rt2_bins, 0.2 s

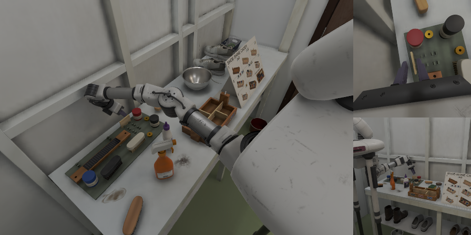R 938 56 97, 9 -44 -89, -97 -22 1, 24. Base. Camera 182 338 795, 53 -47 -70, -68 -73 -3

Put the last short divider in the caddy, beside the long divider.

0 128 127 120 129 127 128 199 128 128 128
